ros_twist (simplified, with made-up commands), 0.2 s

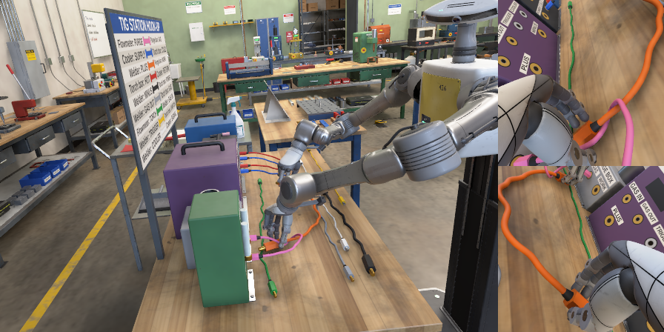R 606 -192 52, 15 -15 -98, 71 71 0, 20, tips 16 32 133, 25 68 135, 7 69 135, -11 47 60. L 695 174 31, 18 13 -98, -33 94 7, 39, tips 14 -23 134, 26 -78 136, 7 -78 135, -11 -44 72. Base. Camera 775 1116 650, -1 -93 -36, -99 5 -9

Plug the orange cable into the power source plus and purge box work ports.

right_twist: {linear: {x: 0.000, y: 0.000, z: 0.000}, angular: {x: 0.00, y: 0.00, z: 0.00}}
right_gripper: {position: 0.005}
right_thumb: {thumb_x: -0.005, thumb_y: 0.001, thumb_z: 0.000}
right_index: {index_x: 0.000, index_y: 0.000, index_z: 0.000}
right_middle: {middle_x: 0.000, middle_y: 0.000, middle_z: 0.000}
right_ring: {ring_x: 0.000, ring_y: 0.000, ring_z: 0.000}
left_twist: {linear: {x: 0.005, y: -0.007, z: 0.082}, angular: {x: -0.09, y: -0.04, z: -0.12}}
left_gripper: {position: 0.040}
left_thumb: {thumb_x: 0.000, thumb_y: 0.000, thumb_z: 0.000}
left_index: {index_x: 0.000, index_y: 0.000, index_z: 0.000}
left_middle: {middle_x: 0.000, middle_y: 0.000, middle_z: 0.000}
left_ring: {ring_x: 0.000, ring_y: 0.000, ring_z: 0.000}
cmd_vel: {linear: {x: 0.000, y: 0.000}, angular: {z: 0.00}}
